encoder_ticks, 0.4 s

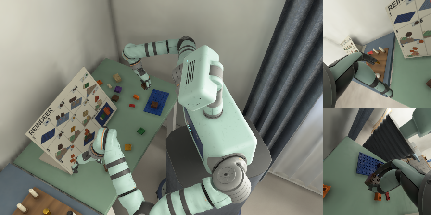R joints -32 61 28 98 145 -128 -80, 162 -523 64, 1 -1 -100, -36 93 -1, 26, tips 13 20 105, 18 58 105, 3 58 105. L joints 75 14 -48 95 77 -133 118, 517 -55 229, 0 0 -100, -100 0 0, 81, tips 13 10 103, 18 -89 104, 3 -89 105. Torso joints 220. Base. Camera 394 503 1303, -18 -56 -81, -95 30 0
1689,2744,2371,3161,3693,592,1140,26,13,20,105,18,58,105,3,58,105,2905,2213,1501,3127,2923,538,3391,81,13,10,103,18,-89,104,3,-89,105,220,0,0,2048

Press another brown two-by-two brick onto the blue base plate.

1622,2714,2334,3360,3636,500,1056,11,15,47,95,17,40,99,4,48,102,2906,2212,1501,3127,2924,537,3391,81,13,10,103,18,-89,104,3,-89,105,220,0,0,2048
